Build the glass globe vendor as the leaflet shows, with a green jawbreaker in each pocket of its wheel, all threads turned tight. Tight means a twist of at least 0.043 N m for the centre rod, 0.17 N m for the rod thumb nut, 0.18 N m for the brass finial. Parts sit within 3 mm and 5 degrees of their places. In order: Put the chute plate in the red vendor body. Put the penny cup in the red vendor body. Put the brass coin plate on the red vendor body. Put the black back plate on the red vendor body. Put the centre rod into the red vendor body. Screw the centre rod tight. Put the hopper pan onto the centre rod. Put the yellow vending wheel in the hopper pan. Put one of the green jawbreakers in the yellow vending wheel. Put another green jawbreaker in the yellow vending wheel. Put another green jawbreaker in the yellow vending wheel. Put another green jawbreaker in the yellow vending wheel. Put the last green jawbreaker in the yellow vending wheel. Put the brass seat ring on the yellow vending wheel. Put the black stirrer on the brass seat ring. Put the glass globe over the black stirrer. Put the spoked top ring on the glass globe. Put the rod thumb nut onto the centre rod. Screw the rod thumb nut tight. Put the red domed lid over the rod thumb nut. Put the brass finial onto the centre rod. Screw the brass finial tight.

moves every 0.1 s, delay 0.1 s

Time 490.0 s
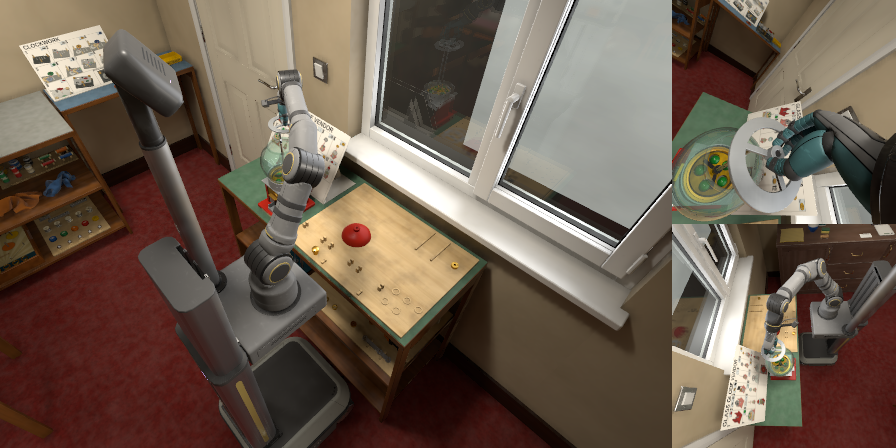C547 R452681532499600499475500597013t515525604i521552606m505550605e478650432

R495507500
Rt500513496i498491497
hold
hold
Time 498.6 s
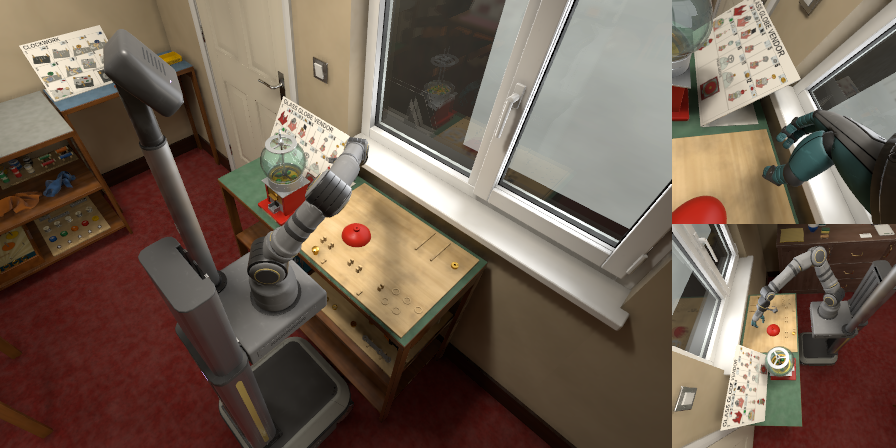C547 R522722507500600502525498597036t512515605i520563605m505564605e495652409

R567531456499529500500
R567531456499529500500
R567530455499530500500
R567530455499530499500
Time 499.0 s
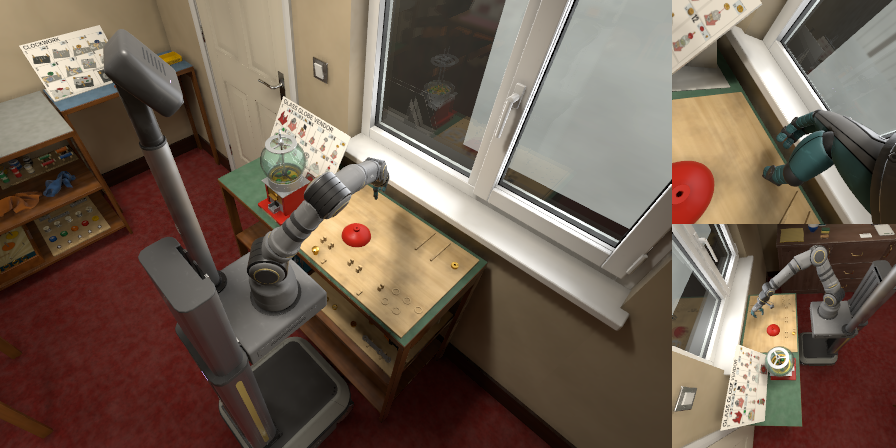C547 R546734491499600501558500582036t512515605i520563605m505564605e495651408

R567530455499530499500
R567530455499529499500
R566531456500527500500
R567531456500525499500e523524507
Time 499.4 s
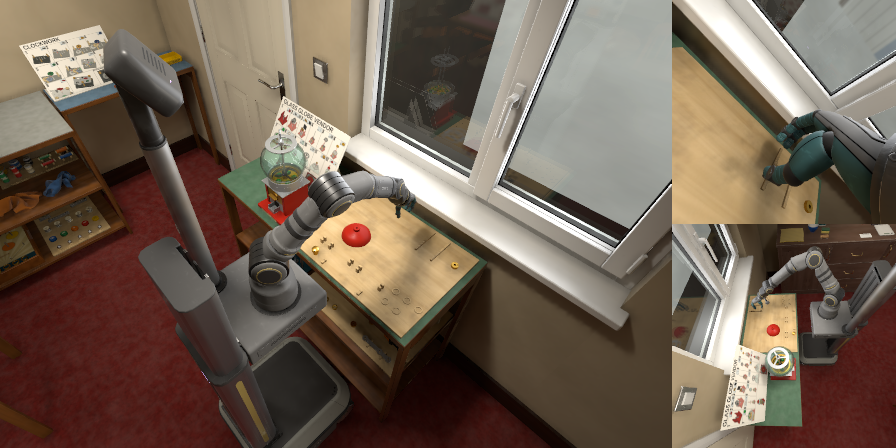C547 R564742479499600501578500563036t512515605i520563605m505564605e498655412

R567532456499520499500e528530502
R567532456499516499500e532536496
R567532456499512499500
R565532456500509499500
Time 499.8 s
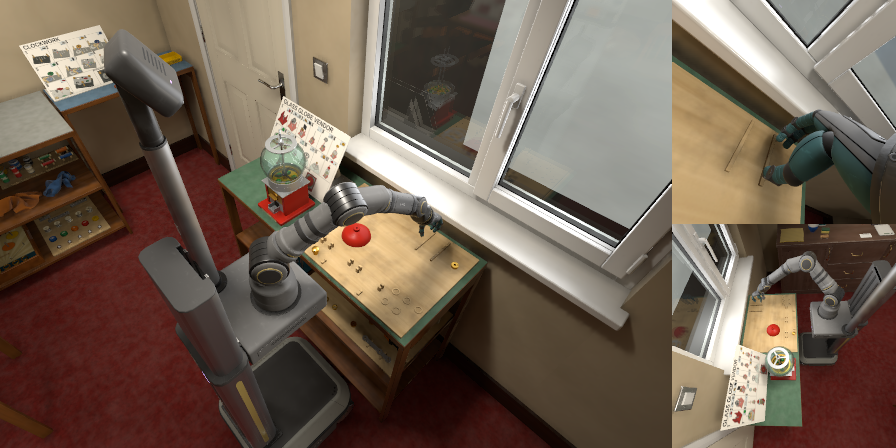C547 R585752465500600500589500546036t512515605i520563605m505564605e508665411

R561533459500507499500
R554531463
R539527473500503500500
R525521482
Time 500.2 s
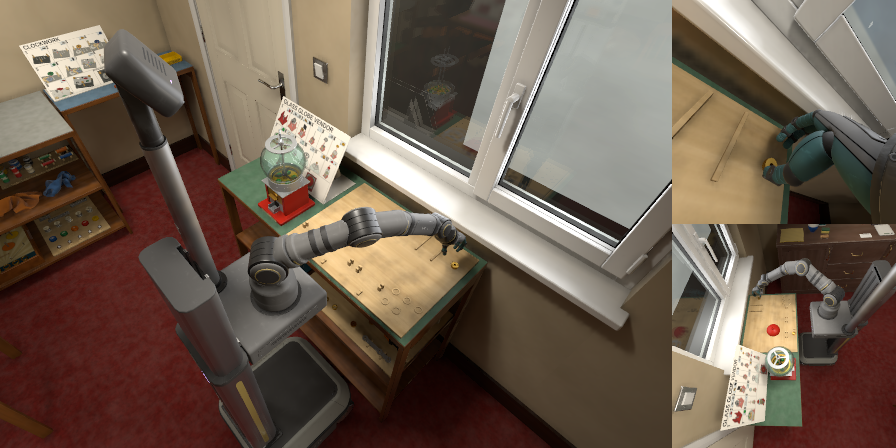C547 R603762453500600500592500540036t512515605i520563605m505564605e517681406

R512513491
hold
hold
hold
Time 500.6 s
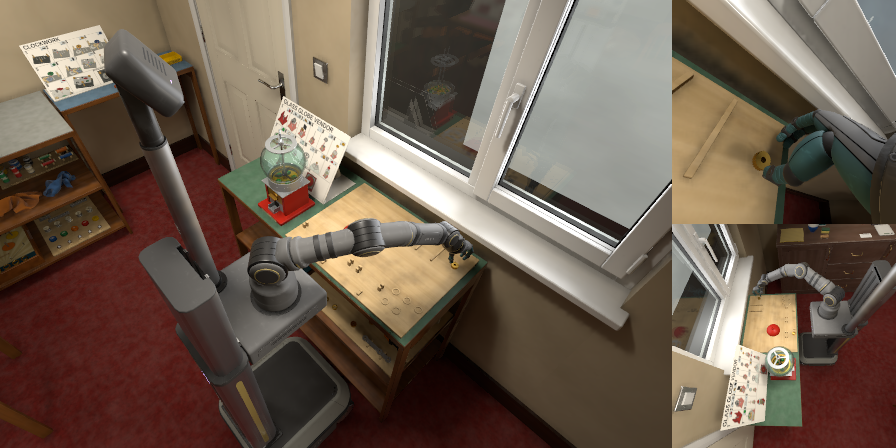C547 R605765450499600500592500540036t512515605i520563605m505564605e519686406

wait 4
R500503501
R500507501
R500515501
R500520501
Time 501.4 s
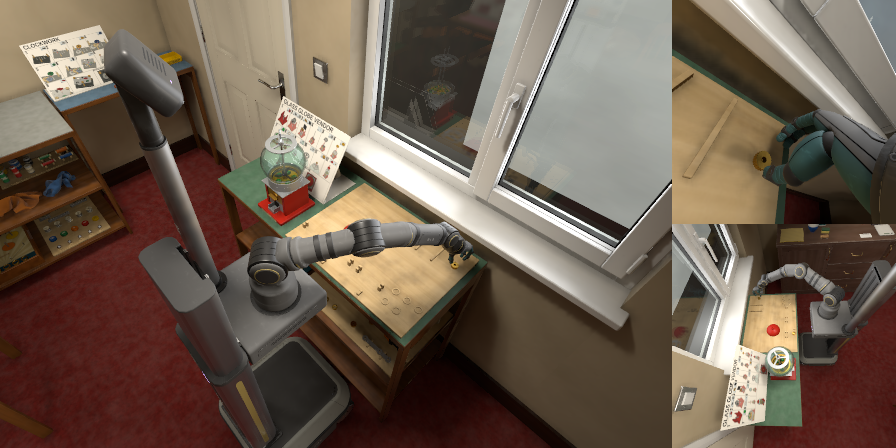C547 R606767450500600500592500540036t512515605i520563605m505564605e519687406

R500522501
R500520501
R500514500500500499500
hold
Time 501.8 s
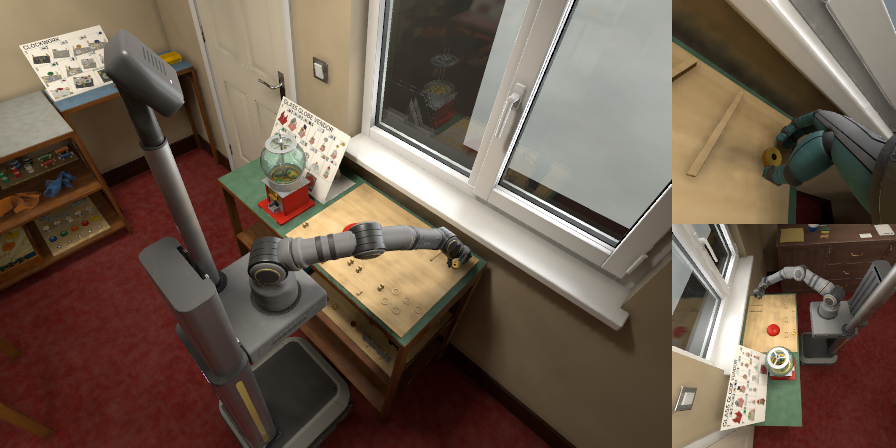C547 R606773451500600500592500540036t512515605i520563605m505564605e520691407

hold
hold
hold
R500500500t500504500i500498500m500497500
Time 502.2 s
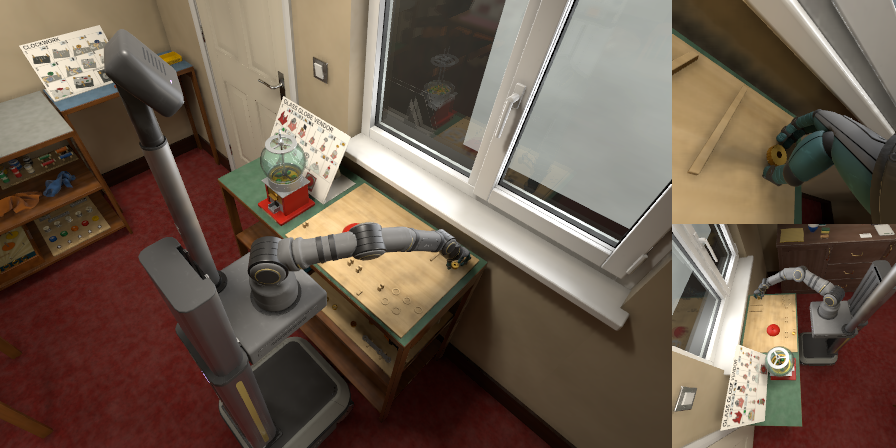C547 R606774451500600500592500540036t512515605i520563605m505564605e520691408

Rt500506500i500496500m500495500
hold
Rt500505500i500496500m500495500
Rt500505500i500496500m500495500
Rm500495500
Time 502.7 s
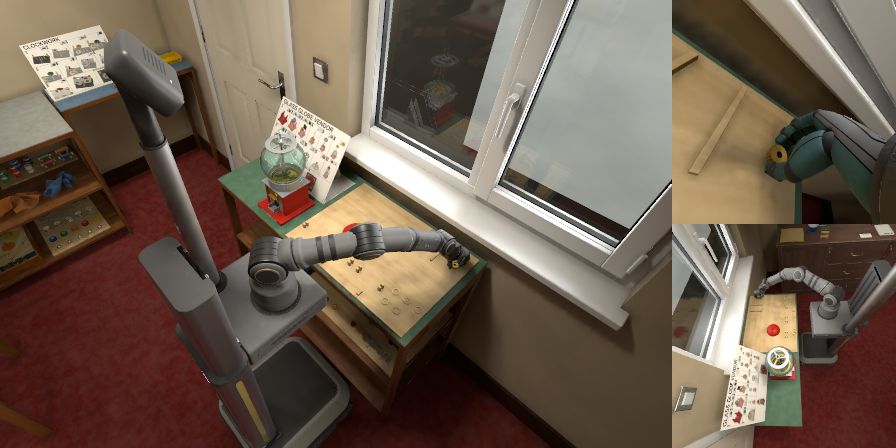C547 R606774451500600500592500540024t512521605i520559605m505558605e520691408

Rt500504500i500497500m500495500
Rt500499500i500496501m500501500
Rm500501500
Ri500495500
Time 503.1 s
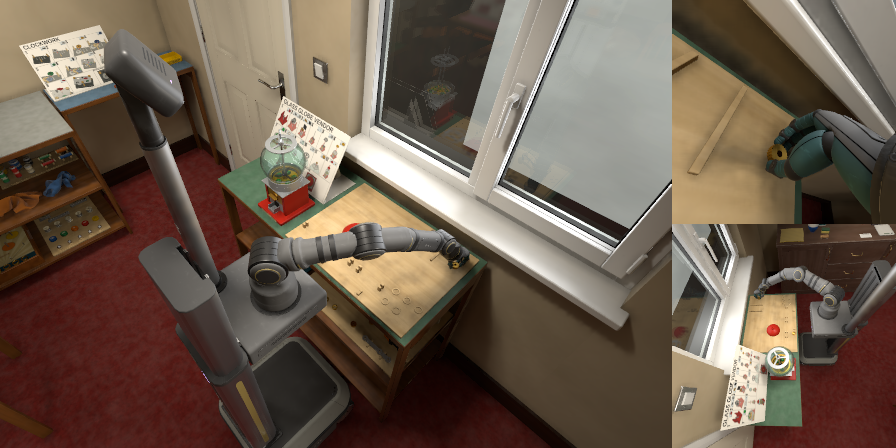C547 R606774451500600500592500540021t512522605i520555606m505556606e520691408

Rt500504499i500498499m500498499
Rt501509498i499497499m500496499
hold
R500497500i499497499m500496499
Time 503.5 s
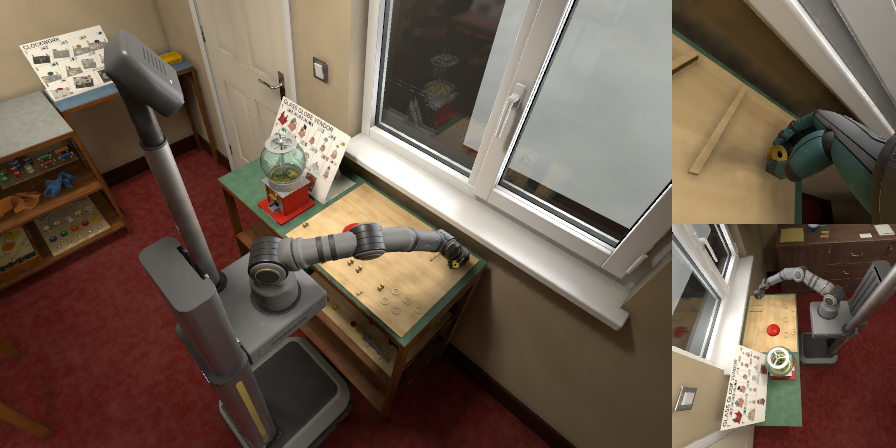C547 R606774451500600500592500540018t513524604i520553606m505555605e520691408

R500493500t501509498i499496498
R499483500t501510498i499495498m500495498
R497472500
R492458501
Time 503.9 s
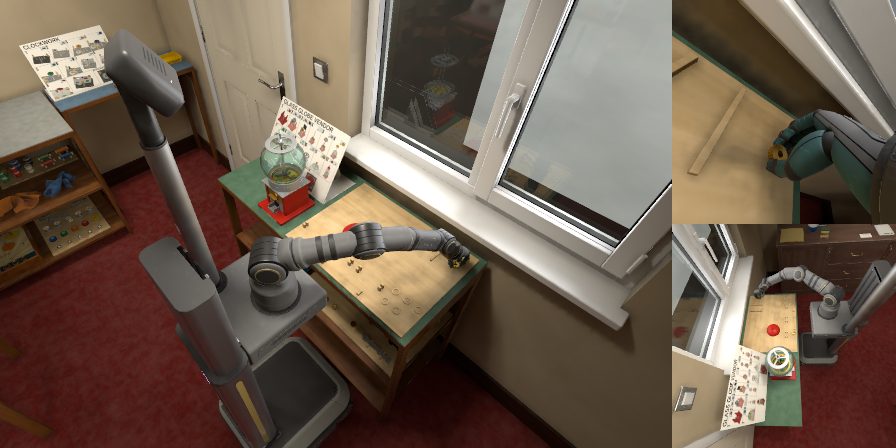C547 R605772451500600500592500540017t513524605i520553605m506555605e519688407

R487447502
R482438503
R479432503t500511497m499495498e478451489
R477429503t500512497i499494499m499494498e475453489
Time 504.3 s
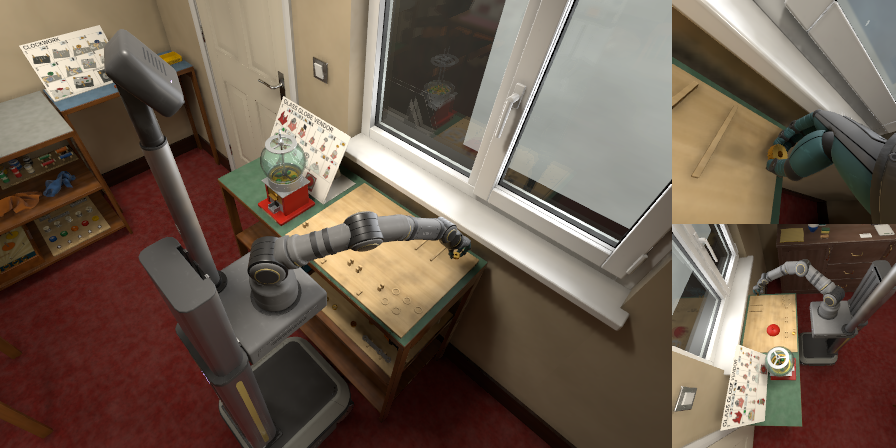C547 R602755451501600500592499540017t513524605i520553605m506555605e514674405

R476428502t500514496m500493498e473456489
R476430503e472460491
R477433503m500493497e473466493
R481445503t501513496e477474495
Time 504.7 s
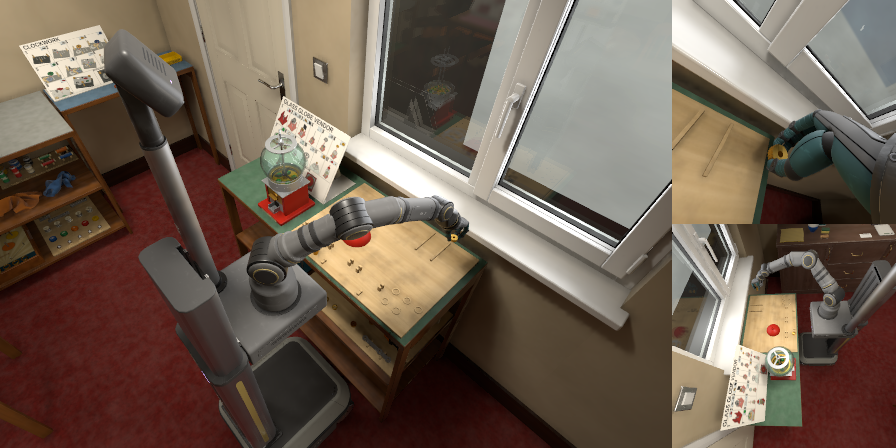C547 R594733452501600500592499540017t512525605i520553605m506555605e505660402

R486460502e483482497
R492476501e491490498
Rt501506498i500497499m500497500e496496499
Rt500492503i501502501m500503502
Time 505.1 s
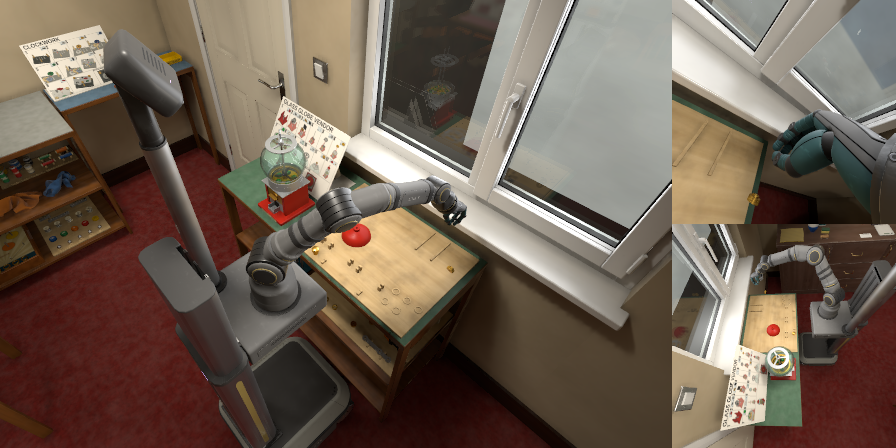C547 R590720453501600500592499540000t513537601i519547604m505548603e501656401

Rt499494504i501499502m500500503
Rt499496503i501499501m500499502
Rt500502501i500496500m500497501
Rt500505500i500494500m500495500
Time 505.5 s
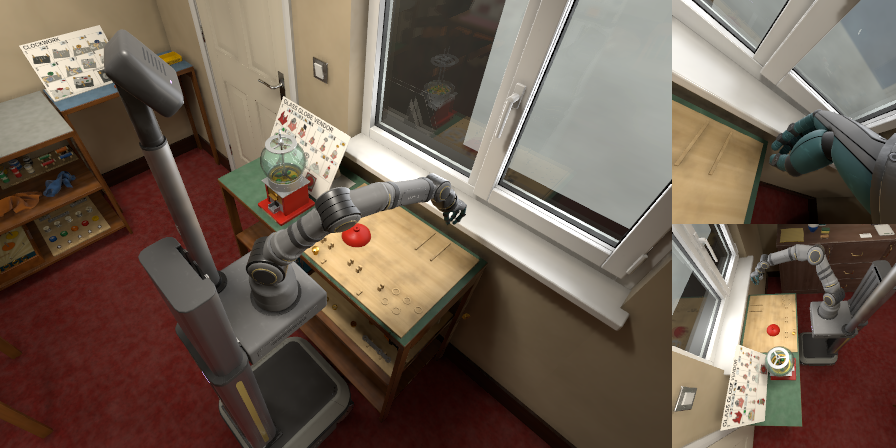C547 R590720453500600500592500540003t513531604i520547605m505548605e501656401

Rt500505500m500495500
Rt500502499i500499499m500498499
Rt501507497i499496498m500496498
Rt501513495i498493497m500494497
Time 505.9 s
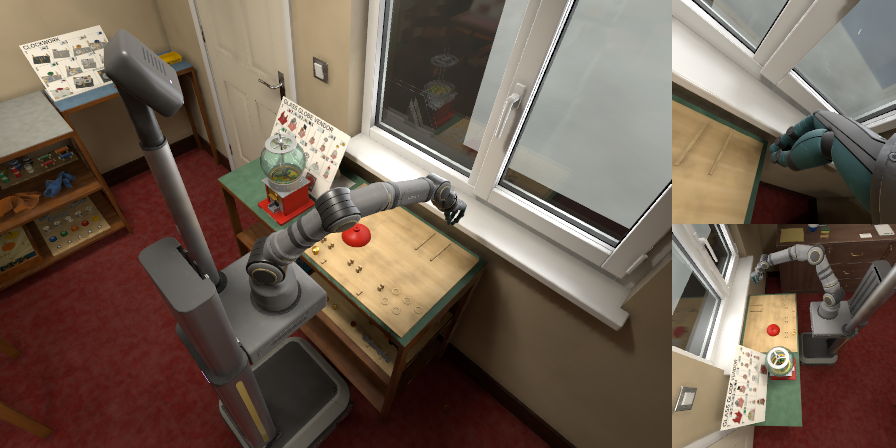C547 R590720453500600500592500540000t513536604i520543605m505544605e501656401

hold
Rt500503500i499498500m500499500
R500500496t500501500i500499500m500501500
R499501489t500492501i501507501m500508501
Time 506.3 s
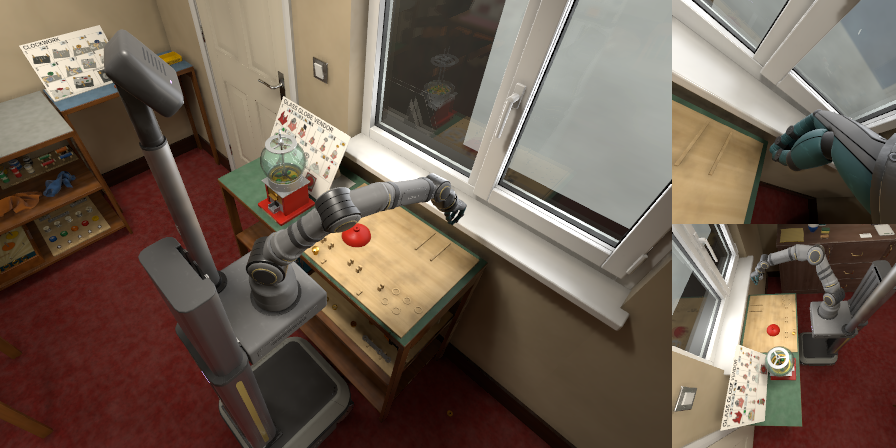C547 R590720453500600500592500540000t513537604i520543606m506543605e501656401

R498502475500499500500t500483501i502515501m501515501
R496503457500498500500t500480500i500516500m500518500
R495505440500497500500i500515499
R493505429500496500500t500492499i499509499
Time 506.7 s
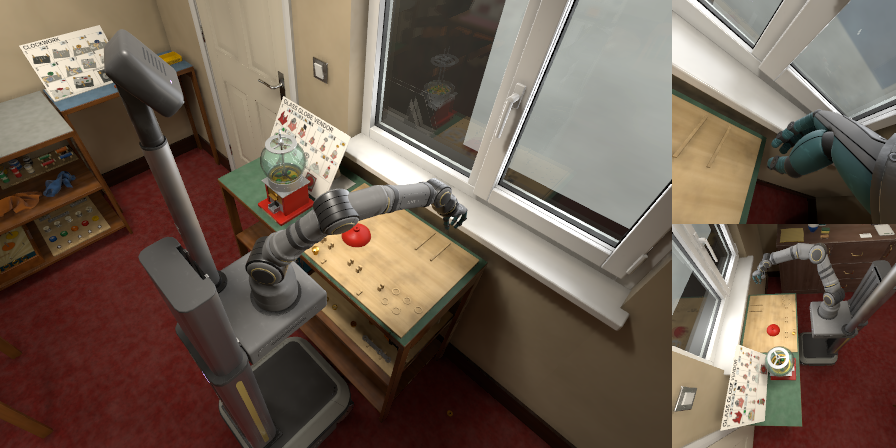C547 R589721444501600500591499541025t513521605i521557606m506559606e498654394

R492507424500495501500
R493506423500495501500t500498500m500501500
R493506422500494501500
R493507422500494501500e485512451
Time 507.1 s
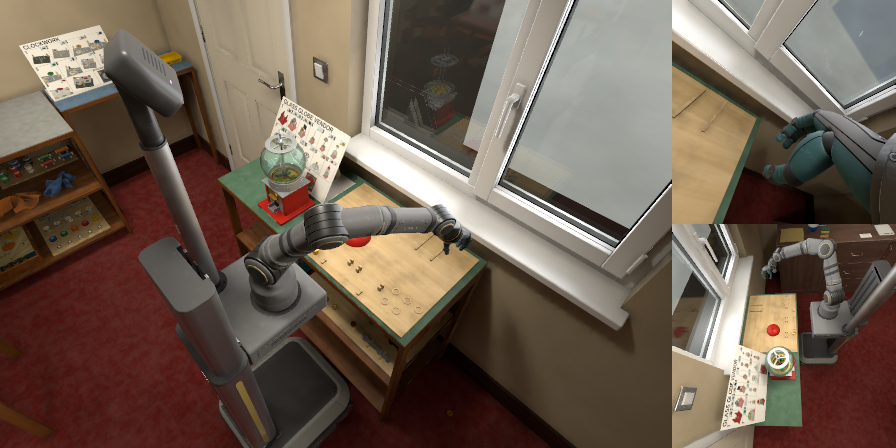C547 R586723417500600500589500546036t512515604i520563605m506563605e493653381

R492507422500494500500
R492507421500494500500
R492506422500494500500
R493506422500493500500
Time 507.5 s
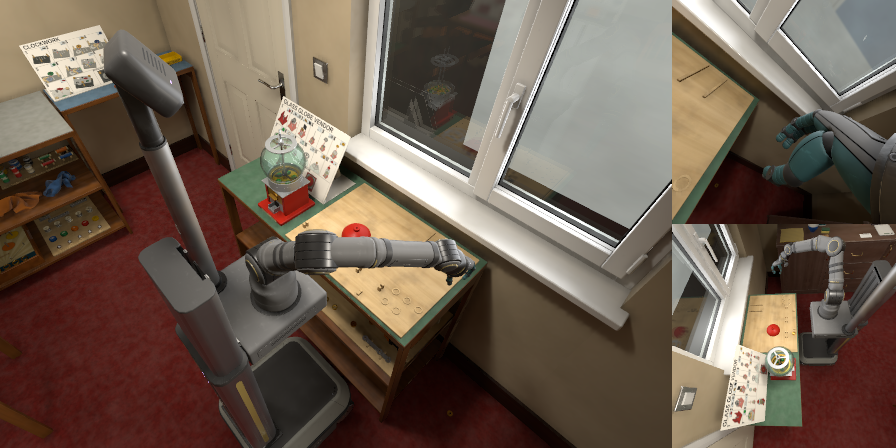C547 R584725395500600500586500551036t512515604i520563605m506563605e488659366

R493506422500494501500
R493507422500494500500
R493507422500495501500
R493507425500496500500
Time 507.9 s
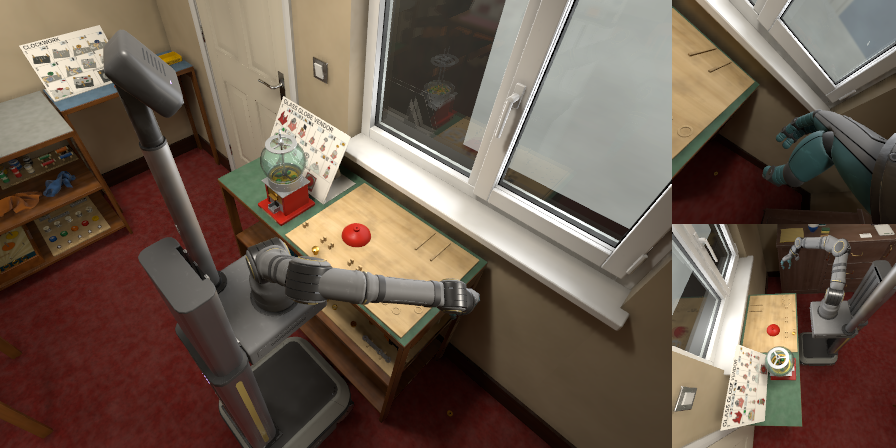C547 R581727367500600500582499558036t512515604i520563605m506563605e485667355

R493506433500497500500
R494505448499497500500
R496504465
R498502481
